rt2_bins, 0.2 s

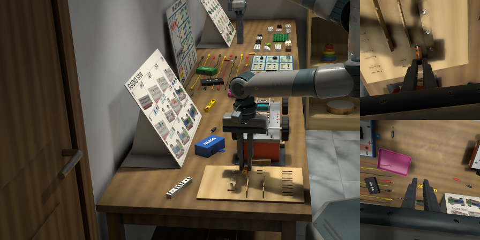R 488 -324 268, 0 0 -100, 35 94 0, 16. L 658 310 26, 0 0 -100, 91 -41 0, 13. Base. Camera 1076 1739 760, -14 -92 -36, -98 18 -6

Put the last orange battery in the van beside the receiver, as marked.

0 128 128 128 128 128 128 223 125 130 126 128 128 128 255 128 128 128
